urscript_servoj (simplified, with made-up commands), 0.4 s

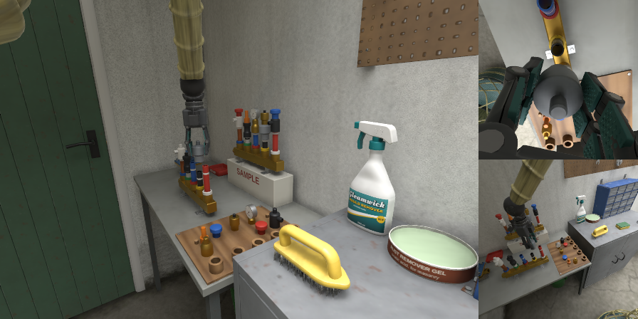R joints 132 10 19 92 -29 -47 9, 813 -155 241, -1 -1 -100, 30 -96 0, 45. Torso joints 727. Camera 16 -543 449, 92 27 -28, 27 -96 -4
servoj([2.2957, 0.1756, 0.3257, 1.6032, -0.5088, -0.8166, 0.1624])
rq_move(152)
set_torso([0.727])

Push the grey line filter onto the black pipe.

servoj([2.2277, 0.1459, 0.3343, 1.5451, -0.5102, -0.7922, 0.1712])
rq_move(173)
